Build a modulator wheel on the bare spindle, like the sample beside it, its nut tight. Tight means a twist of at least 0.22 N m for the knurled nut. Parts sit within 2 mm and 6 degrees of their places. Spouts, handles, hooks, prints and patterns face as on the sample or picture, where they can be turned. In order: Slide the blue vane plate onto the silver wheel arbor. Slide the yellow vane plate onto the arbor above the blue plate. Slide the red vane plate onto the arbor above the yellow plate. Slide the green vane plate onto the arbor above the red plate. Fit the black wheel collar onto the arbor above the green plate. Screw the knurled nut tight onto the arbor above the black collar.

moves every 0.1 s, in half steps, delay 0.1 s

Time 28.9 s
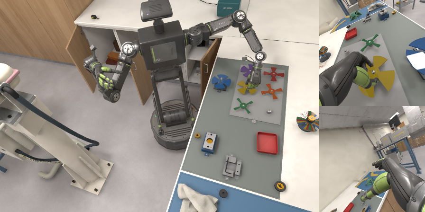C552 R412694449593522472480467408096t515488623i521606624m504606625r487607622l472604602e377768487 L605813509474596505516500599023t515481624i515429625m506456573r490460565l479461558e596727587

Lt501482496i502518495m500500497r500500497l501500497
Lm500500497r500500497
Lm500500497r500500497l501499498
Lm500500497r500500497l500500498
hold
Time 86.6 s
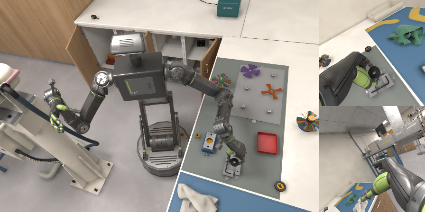C552 R367694393589522461469467411096t515488623i521606624m504606625r487607622l472604602e334768433 L554789371488596476409500542024t517481624i515429625m506455563r490457556l478459551e553768460

B436503554
B435502556
B435502556
B438503553
B441503550
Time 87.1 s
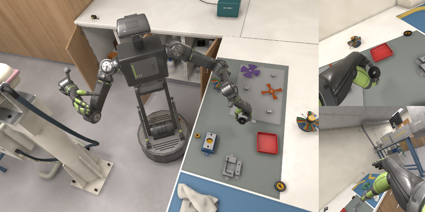C552 R390694417595522480488467406096t515488623i521606624m504606625r487607622l472604602e349768449 L577789434493596474403500523024t517481624i515429625m506455563r490457556l478459551e557768520

B447502545
B455502539
B463502532
Lt500478495 B472502524
B483501515
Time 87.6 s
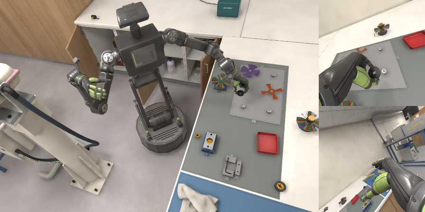C552 R402694437597522495502467406096t515488623i521606624m504606625r487607622l472604602e358768463 L585789483498596473400500507024t517481624i515429625m506455563r490457556l478459551e552768567

B493501506
hold
hold
hold
hold
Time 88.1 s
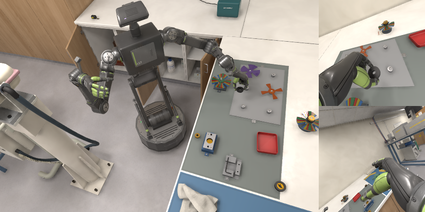C552 R404695438597522497504467406096t515488623i521606624m504606625r487607622l472604602e359768466 L586790487498596473400499506024t516481624i515429625m506455563r490457556l478459551e551768575

hold
hold
hold
hold
L495498509500516500500
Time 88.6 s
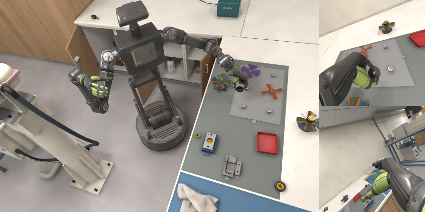C552 R404694439597522497504467406096t515488623i521606624m504606625r487607622l472604602e359768466 L586789488498596473400500506024t516481624i515429625m506455563r490457556l478459551e551768575

L491498518500532500500
L488496522500536500500
L487496520500536500500
L489498518500536500500
L489498516500538500500
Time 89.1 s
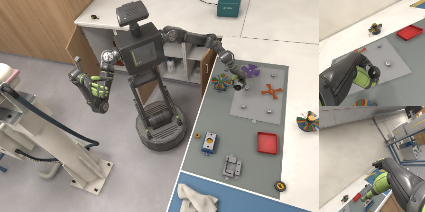C552 R404694439597522497504467406096t515488623i521606624m504606625r487607622l472604602e359768466 L583790492490596475406500534024t516481624i515429625m506455563r490457556l478459551e552764585

L489498518500538500500
L489498518500536500500
L489498520500536500500
L489498518500536500500
R496498503 L489500518500536500500
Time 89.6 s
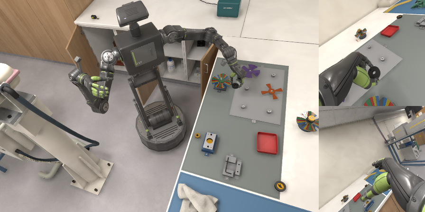C552 R404694439597522497504467406096t515488623i521606624m504606625r487607622l472604602e359768466 L580790497483596480424499565024t516481624i515429625m506455563r490457556l478459551e552757596

L487500518500536500500
L487498518500536500500
L487498518500538500500
L487500518500538500500
L487500518500536500500
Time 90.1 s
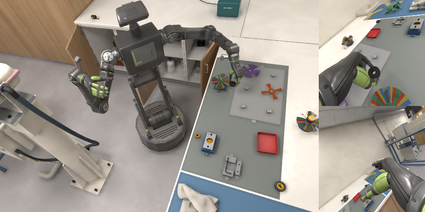C552 R404694439597522497504467406096t515488623i521606624m504606625r487607622l472604602e359768466 L576790503476596488454500589024t516481624i515429625m506455563r490457556l478459551e551756600

L487500520500536500500
L487500518500538500500
L487498518502538500500
L487498518502536500500
L487498518500536500500
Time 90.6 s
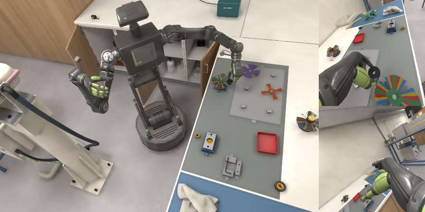C552 R404694439597522497504467406096t515488623i521606624m504606625r487607622l472604602e359768466 L574791507474596496484499599024t516481624i515429625m506455563r490457556l478459551e551756600

L487498518500536500500
L487498518500536500500
L487498518500536502500
L485500519502538502500
L485500517502538500500
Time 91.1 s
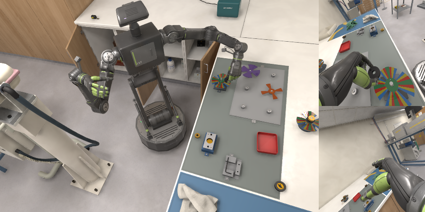C552 R404694439597522497504467406096t515488623i521606624m504606625r487607622l472604602e359768466 L571791512473596506519499598024t516481624i515429625m506455563r490457556l478459551e552756597

L487498517500536500500
L487498518500536500500
L485498519500536500500
L485498519500536500500
L485500519500536500500
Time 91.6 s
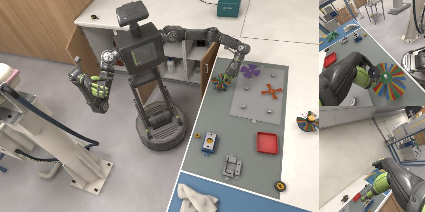C552 R404694439597522497504467406096t515488623i521606624m504606625r487607622l472604602e359768466 L567792518478596515555499584024t516481624i515429625m506455563r490457556l478459551e554755591

L485500519502536500500
L485500517502536502500
L485500517500536502500e505492485
L485504519500530500500e508482497
L487506520500524500500e504488501
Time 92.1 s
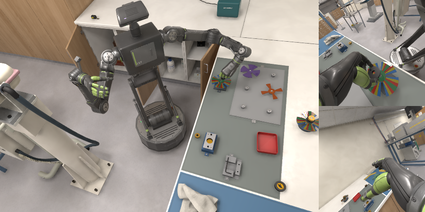C552 R404694439597522497504467406096t515488623i521606624m504606625r487607622l472604602e359768466 L564792522483596522578499563024t516481624i515429625m506455563r490457556l478459551e555755587

L490508514500514500500
L495510505
hold
L498502500
hold
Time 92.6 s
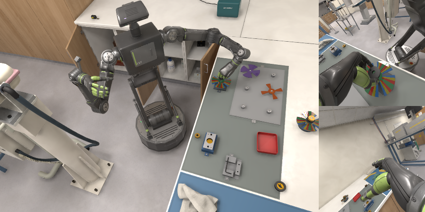C552 R404694439597522497504467406096t515488623i521606624m504606625r487607622l472604602e359768466 L563795524485596524583499556024t516481624i515429625m506455563r490457556l478459551e556754588

hold
L498496502498500500500
L499498504
L499500504498500500500
L498504502
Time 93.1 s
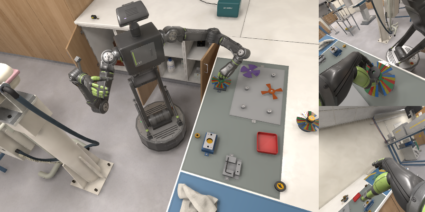C552 R404694439597522497504467406096t515488623i521606624m504606625r487607622l472604602e359768466 L563795525485596523583500556024t516481624i515429625m506455563r490457556l478459551e555754588

L498508500
L498510500
hold
hold
hold
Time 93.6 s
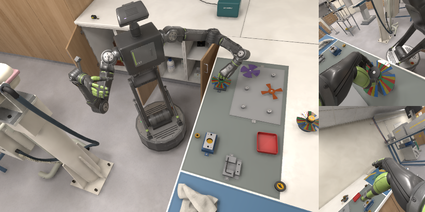C552 R404694439597522497504467406096t515488623i521606624m504606625r487607622l472604602e359768466 L563798525485596522583500556024t516481624i515429625m506455563r490457556l478459551e555755588

L498504502500500498500
L498512502t500478495
L498516500
L498516500
L498512502
L500506502
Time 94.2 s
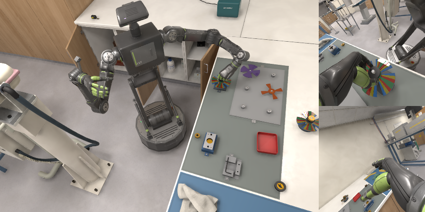C552 R404694439597522497504467406096t515488623i521606624m504606625r487607622l472604602e359768466 L563801525485596522583500556024t515481624i515429625m506455563r490457556l478459551e555756588

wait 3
Lt500484497i502516496
Lt500494499i501506499
Lt500501500i500499500
Lt500503500i500497500
L498498500t500505500i500496500
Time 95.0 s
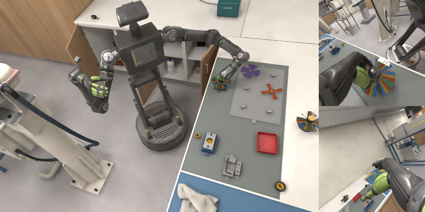C552 R404694439597522497504467406096t515488623i521606624m504606625r487607622l472604602e359768466 L563802525485596522583500556027t515482624i515426625m506455563r490457556l478459551e555756588

L498498500498500500500t500516500i500483500m500501505r500502504l500501502
Lt500513500i500485500m500502507r500501504l501502505
Lt500508500i500490500m500502507r500502507l500501504
Li500498500m500500506
Lm500499504r500500503l500500502
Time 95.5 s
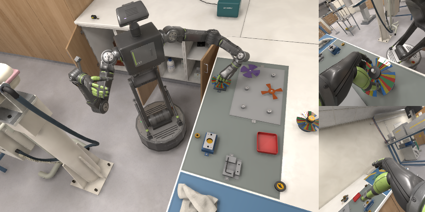C552 R404694439597522497504467406096t515488623i521606624m504606625r487607622l472604602e359768466 L563802525485597521583500556047t515496624i515410626m506457570r490459562l478460555e554757588

L496494503m500499503r500500502
L498482502r500500502
L498468500l500500502
L498450500r500500502
L498442502
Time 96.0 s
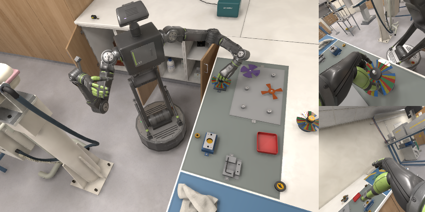C552 R404694439597522497504467406096t515488623i521606624m504606625r487607622l472604602e359768466 L563798525485597521583500556047t515496624i515410626m506456574r490459565l478460558e555755588

L498458502l501500501
hold
hold
hold
hold
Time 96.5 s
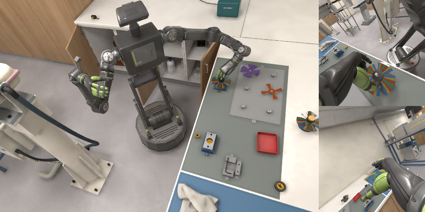C552 R404694439597522497504467406096t515488623i521606624m504606625r487607622l472604602e359768466 L564791525485597521583500556047t515496624i515410626m506456574r490459566l479460559e556752589

hold
Lt500502500i501498500m500500504
Lt500506500i504492500m499495522
Lt500512500i506488500m498473543
Lt500513498i506490499m498448544
Lt500509498i505492498m501446526
Lt500505499m502467507
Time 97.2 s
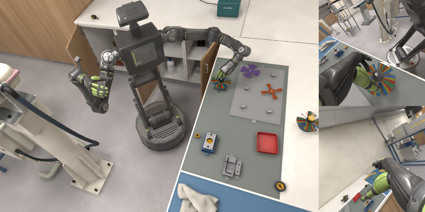C552 R404694439597522497504467406096t515488623i521606624m504606625r487607622l472604602e359768466 L563791525485597521583500556078t515508624i521398625m504432618r490459566l479460559e556752588

Lm502484500
Lm501493500
hold
hold
hold
B505496500
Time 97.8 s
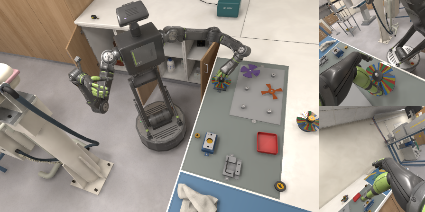C552 R404694439597522497504467406096t515488623i521606624m504606625r487607622l472604602e359768466 L563791525485597521583500556096t515512623i523398626m506394626r490459566l479460559e556752588

B515486499
B525476498
B531470498
B531471498
B523478498
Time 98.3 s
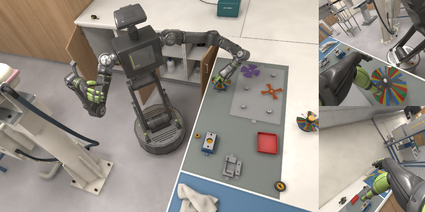C552 R397694424597522496504467406096t515488623i521606624m504606625r487607622l472604602e352769450 L557791509485597521583500556096t515512623i523398626m506394626r490459566l479460559e550753571

Li501496499 B510490499
hold
hold
hold
hold
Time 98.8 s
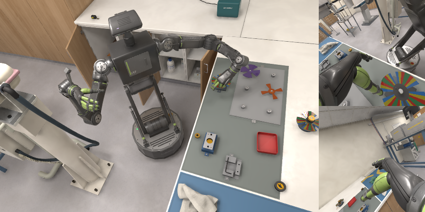C552 R395694421597522496504466406096t515488623i521606624m504606625r487607622l472604602e351768446 L556791505485597521583501556096t515512623i524395625m506394626r490459566l479460559e548752569

hold
hold
hold
hold
hold
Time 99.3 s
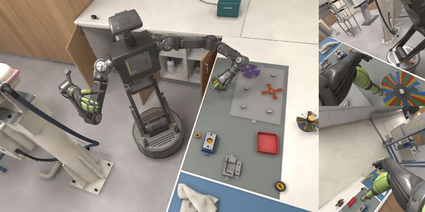C552 R395695418597522496503467406096t515488623i521606624m504606625r487607622l472604602e351768447 L555791503485596522583500555096t515512623i524395625m506394626r490459566l479460559e548752568

L479498471498500498500t500491502i500505501m500505500
R498500498 L458498434495498497500t500483502i500512501m500512500
L447498416493498495500i500511500
L444496412493498495500t500489500i500507499m500511500
L445496414493496495500t500493499i500508499m500511500
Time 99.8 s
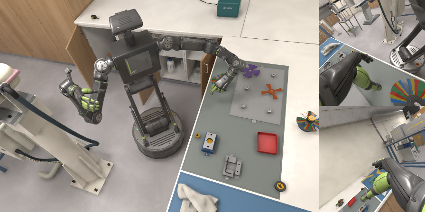C552 R395694419597522496504467406096t515488623i521606624m504606625r487607622l472604602e351768447 L548791492487597518583500556077t515498625i524407626m506404626r490459566l479460559e548758560

L445496414493496495500t500497500i500504500m500505500
L443498415493498495500t500498500i500504500m500505500
L444498412491498495500t500497500m500501500r500500499
L444498412491496495500t500490499i500504500m500505499r500500498l500500499
L444498412493496495500t500498500i500502500m500502500r500500499l500501500
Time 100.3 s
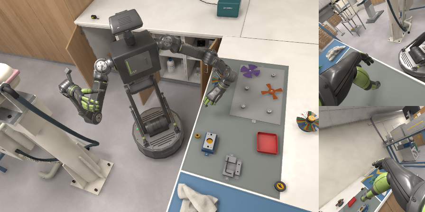C552 R395694419597522496503467406096t515488623i521606624m504606625r487607622l472604602e351768447 L532791464492599512581500558061t515490625i524414626m506414626r490459566l479460559e543766538

L445498414493498495500t500502500m500501500
L445498414491498495500t500505500r500500501
L445508416491498495500
L448522420493498495500
L455544427493496495500
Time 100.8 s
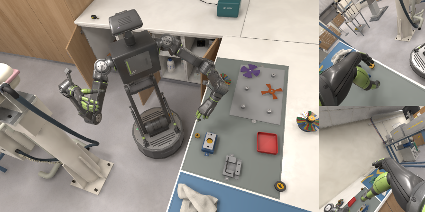C552 R395694419597522496503467406096t515488623i521606624m504606625r487607622l472604602e351768447 L519792442495600506580500560059t515490624i524416626m506416625r490460566l479461559e536767522

L461562438491496495500
L470564454493498495500
L478554467495500497500
L489530484496500499500
hold
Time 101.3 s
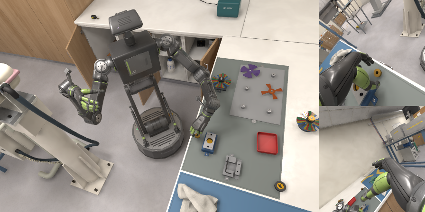C552 R395694419597522496503467406096t515488623i521606624m504606625r487607622l472604602e351768447 L509806425499600501579500562060t515491624i524416626m506416625r490459566l479461559e526771511

L503498504
hold
hold
hold
hold
hold
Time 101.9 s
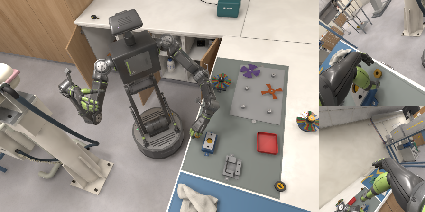C552 R395694419597522496503467406096t515488623i521606624m504606625r487607622l472604602e351768447 L508808425499600500579501562060t515491624i524416626m506416625r490459566l479461559e526772511

L502498502
hold
hold
hold
L498518502500498498500t500494500i500505500m500505500
L498538500
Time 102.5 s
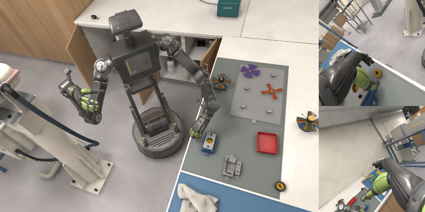C552 R395694419597522496503467406096t515488623i521606624m504606625r487607622l472604602e351768447 L509809425500600500578500562058t515490624i524417626m506417625r490459566l479461559e525772511

L498540500i500505500m500505500
L500530500t500496500i500501500m500502500
L500520500t500490499i500504499m500504499r500500498l500499498
L500512502t500498500i500502500m500502500r500501500l500499500
Lt500503500i501500500m500499500l500500501
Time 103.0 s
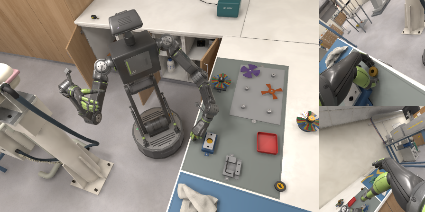C552 R395694419597522496503467406096t515488623i521606624m504606625r487607622l472604602e351768447 L508817424500600500578500562042t515480624i524423625m506423625r490460565l479461558e524775511

L501502504i500499500m500498500r500500501
Lt500505500m500498500
Li500498500
Lt500496501i500505501m500505501
Lt500489500i500511500m500511500
Lt500488500i500512500m500512500
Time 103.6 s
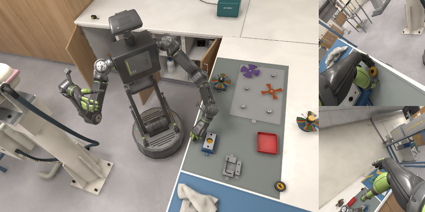C552 R395694419597522496503467406096t515488623i521606624m504606625r487607622l472604602e351768447 L508817424500600499578501562044t515483624i524424626m506424625r490460566l478461560e523775511

L501502506t500488500i500512500m500512500
Lt500490500i500505500m500505500
Lt501498499i499502499m500501499
Lt501490497i499505498m500504498r500500498l501500498
Lt502483494i498509497m500508496r500500497
